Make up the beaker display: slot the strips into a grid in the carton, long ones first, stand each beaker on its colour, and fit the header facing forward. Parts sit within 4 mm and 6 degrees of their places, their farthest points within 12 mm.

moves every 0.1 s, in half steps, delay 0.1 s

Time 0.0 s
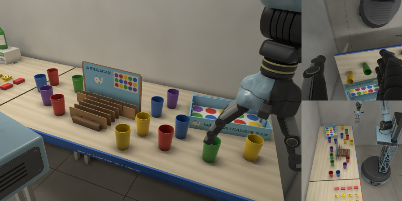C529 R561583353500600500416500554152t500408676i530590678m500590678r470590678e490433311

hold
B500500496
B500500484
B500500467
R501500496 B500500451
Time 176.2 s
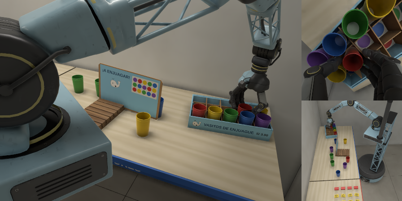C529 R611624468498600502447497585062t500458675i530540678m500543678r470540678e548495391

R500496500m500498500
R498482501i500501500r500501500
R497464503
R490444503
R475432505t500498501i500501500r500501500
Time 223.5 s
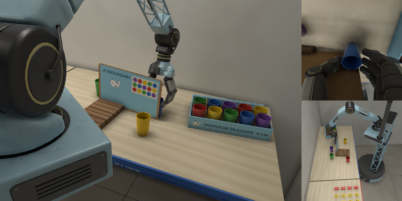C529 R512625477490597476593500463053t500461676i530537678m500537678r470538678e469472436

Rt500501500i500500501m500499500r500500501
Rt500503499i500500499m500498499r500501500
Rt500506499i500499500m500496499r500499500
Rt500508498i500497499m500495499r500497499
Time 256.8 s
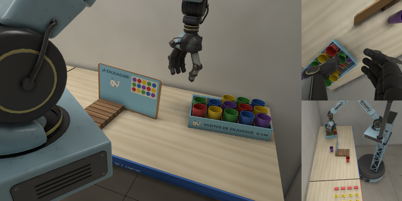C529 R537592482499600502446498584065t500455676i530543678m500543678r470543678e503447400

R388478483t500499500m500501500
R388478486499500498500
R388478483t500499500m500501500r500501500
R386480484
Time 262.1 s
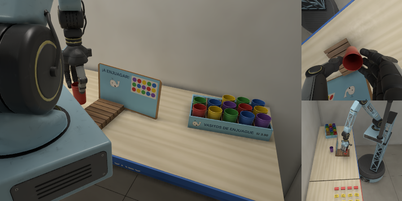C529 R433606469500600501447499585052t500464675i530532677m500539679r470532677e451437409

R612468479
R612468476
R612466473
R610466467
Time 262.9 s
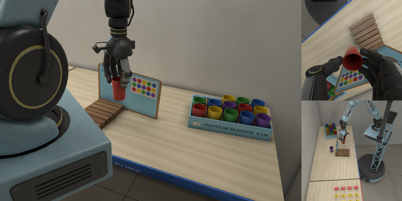C529 R477593457500600501447499585052t500464675i530532677m500539679r470531677e474428390

R608468468
R612472479
R615478489
R618484499
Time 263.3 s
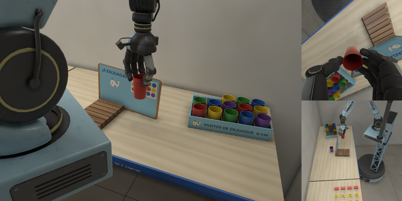C529 R499587452500600501447499584052t500464675i530532677m500539679r470531677e483427382

R618488512
R616494524
R613498534
R609504542
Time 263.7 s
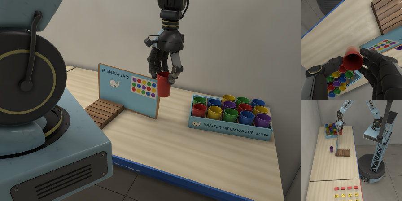C529 R523585455500600500447500585052t500464675i530532677m500539679r470531677e494431382

R607508549
R604512557
R600514563
R597516565
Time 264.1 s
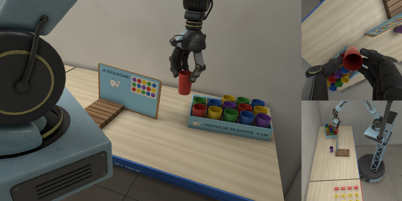C529 R544586465500600500447500585052t500464675i530532677m500539679r470531677e506442389

R596518566e546566547
R594520568
R595522569
R593524566
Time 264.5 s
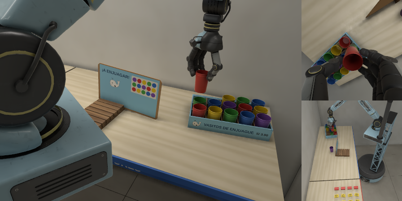C529 R563590478500600500447500585052t500464675i530532677m500539679r470531677e516456398

R589526562
R570528551
R546530534
R522524518
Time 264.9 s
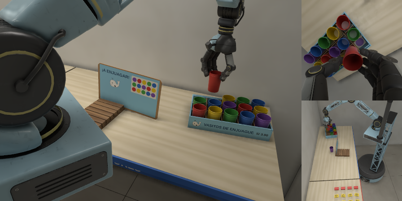C529 R580595490500600500447500585052t500464675i530532677m500539679r470531677e524472405

hold
hold
hold
hold
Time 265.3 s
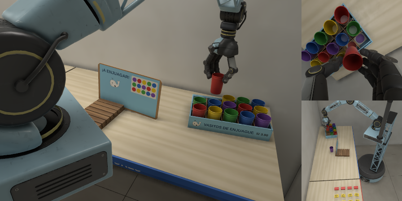C529 R582598491500600500447500585052t500464675i530532677m500539679r470531677e525474406

R502516499504500502500
R503534497505500503500
R505556496505500503500
R502568499t500506500i500499500m500490498r500499500
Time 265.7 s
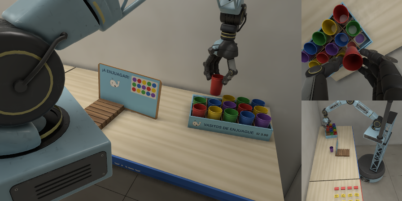C529 R582602491499600503447497585052t500464675i530532677m500539679r470531677e527476406

R499576498
R500574500
R502566499
R500552500
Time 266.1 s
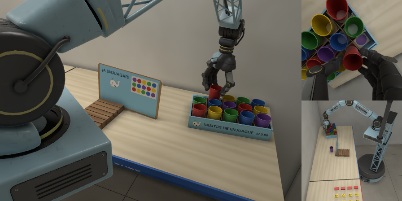C529 R582617491499600503447496585051t500464676i530531677m500539678r470531677e530485409

R500536500
R500526500
hold
R499504498
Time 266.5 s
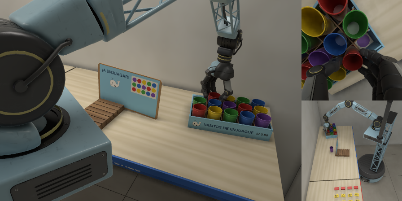C529 R582624491499600504447496585051t500464676i530531677m500539678r470531677e531488410

R499500498
hold
hold
R500502500t500504499m500494499
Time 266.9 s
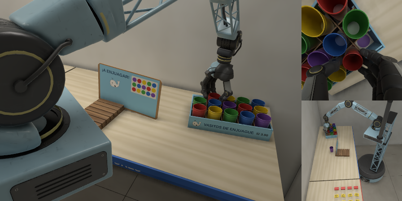C529 R582624491499600504447496585051t500464676i530531677m500539678r470531677e531488410

Rt500499500m500499500
Ri500501500m500501500r500501500
Rt500499500
Rt500499500i500502500m500501500r500502500
Rt500498500i500502500m500501500r500502500
Rt500494500i500506500m500505500r500506500
Ri500508501r500508501
Rm500503500
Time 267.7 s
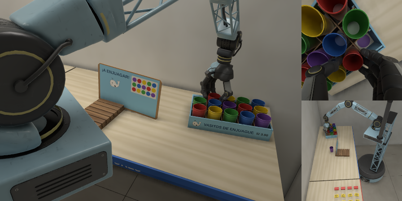C529 R582624491499600504447496585060t500459676i530535677m500543678r470535677e531488410

Rt500498500m500499500
Ri500502500r500502500
R500494500m500497500
R498480501
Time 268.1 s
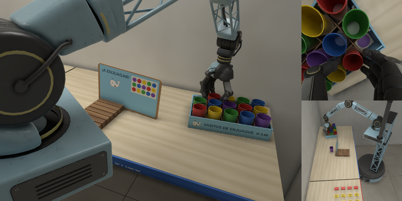C529 R582624491499600504447496585063t500457676i530540678m500543678r470540678e531488410

R495462504
R491450505
R475452507498500501500t500499500i500501500r500501500
R449466511497500503500
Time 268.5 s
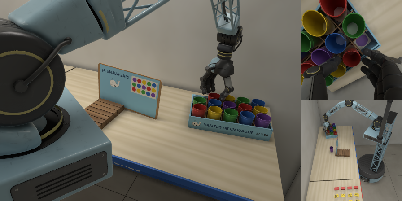C529 R581617492499600504447496585061t500457676i530541678m500542679r470541678e529482409

R422478515495498504500t500498500i500502500m500501500r500502500
R400488517497498505500
R393492518497500505500t500498500i500502500m500502500r500502500
R390498517495500504500
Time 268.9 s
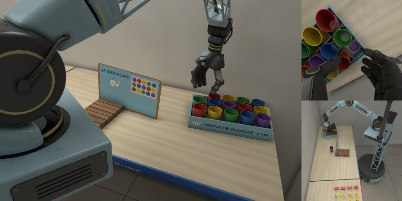C529 R564613495496600502446497584063t500456676i530542678m500542678r470542678e521476411

R391498519495500504500t500498500r500502500
R391498519497500505500i500501500
R391494519497500505500t500498500i500502500m500502500
R393496518495500507500r500501500
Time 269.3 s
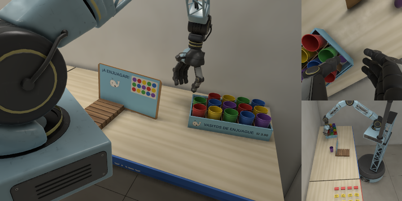C529 R543612498494600499446497584066t500454676i530543678m500543678r470544678e512471415

R389498519494500505500i500502500r500502500
R392498519495500504500t500499500
R391496519497500505500t500498500i500502500m500502500r500502500
R391496519497500505500
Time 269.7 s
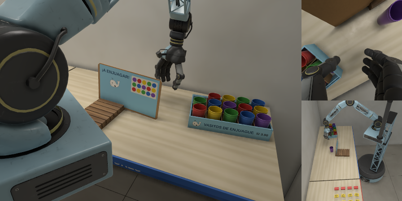C529 R523612501491600496446499584068t500453676i530545678m500545678r470545678e505469419

R391498519497500505500t500498500i500502500r500502500
R389498519495500504500r500501500
R392496519495500504500t500498500m500502500r500502500
R391498519497500505500i500501500r500501500
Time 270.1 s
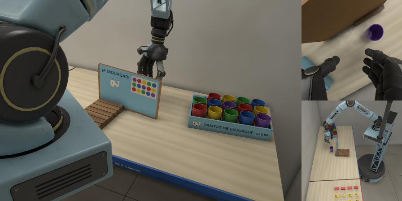C529 R501611505488599494447499585071t500451676i530547678m500546678r470547678e496467423

R396502518497500505500i500502500r500502500
R406508515497500505500t500499500r500501500
R428516513i500501500
R458524509
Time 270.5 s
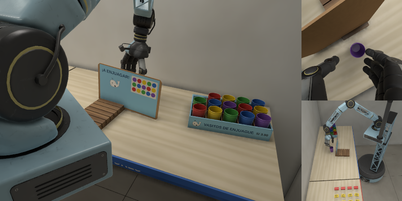C529 R479612509485598491447500585074t500450676i530548678m500548678r470548678e486468429

R481524502500500503500
R497514500
hold
R502498499500500500500
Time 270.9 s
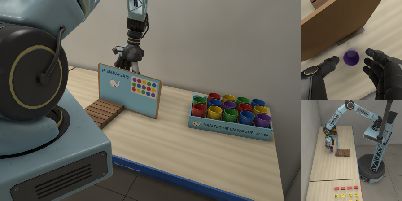C529 R475616510484598490447500585074t500450676i530548678m500548678r470548678e486471430

hold
R500502500t500501500i500499500m500499500r500499500
R500510500
R502522499
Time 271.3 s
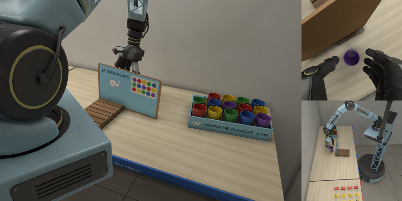C529 R475616510484598490447500585074t500450676i530548678m500548678r470548678e486471431

R502530499
R502534499t500504500i500498500m500498500r500498500
R499530498t500503500i500497500m500497500r500497500
R499526498t500506500i500494500m500494500r500494500
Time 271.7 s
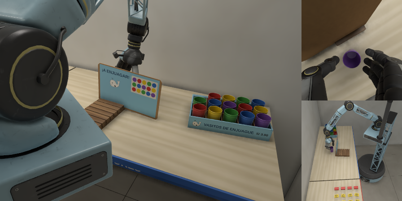C529 R475621510484598490447500585072t500451676i530547678m500547678r470547678e486474432

R500516500t500508500i500492500m500492500r500492500
R502508499t500510500i500490500m500490500r500490500
Rt500505500i500495500m500494500r500495500
Rt500505500i500495500m500494500r500495500
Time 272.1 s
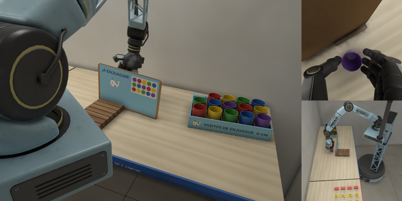C529 R475625509484598490447500585054t500460676i530538678m500537679r470538678e487476433

R500498500t500501500i500499500m500499500r500499500
Rt500504499i500499500m500498499r500499500
Rt500507498i500498499m500496498r500498499
R500498500t500508498i500497499r500497499
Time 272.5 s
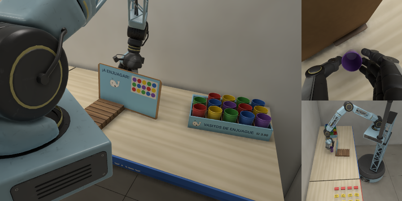C529 R475625509484598490447500585051t500462676i530536678m500536678r470536678e487476433

Rm500495499
Ri500498500m500492499r500498500
Ri500498500r500498500
Rm500491499
Rt500506499
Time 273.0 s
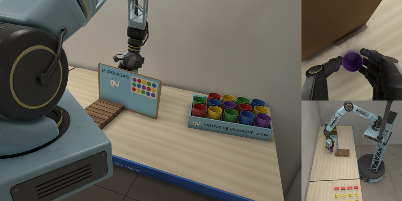C529 R475625510484598490447500585050t500464675i530532677m500537678r470532677e487476433

R499492498i500499500r500499500
R499478498
R509464498
R529456494
R555458491
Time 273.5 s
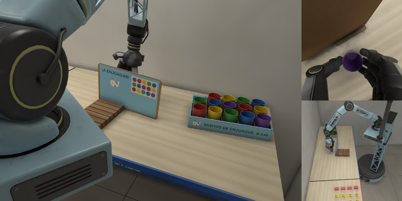C529 R475621509484598490447500585049t500465675i530531677m500537678r470531677e486474432

R582460487
R598466484e540486473
R608468484500502500500
R607470482
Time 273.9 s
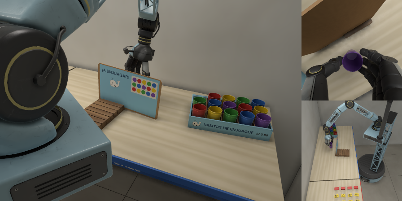C529 R492613507484598490447500585049t500465675i530531677m500537678r470531677e495469425

R609470481
R609472481
R609472481500502500500
R607472482
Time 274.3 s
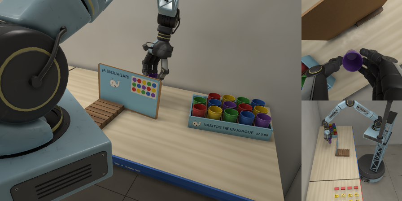C529 R514607503484598491447499585049t500465675i530531677m500537678r470531677e504469419

R607470482
R608470484
R608472484499502498500
R607472482
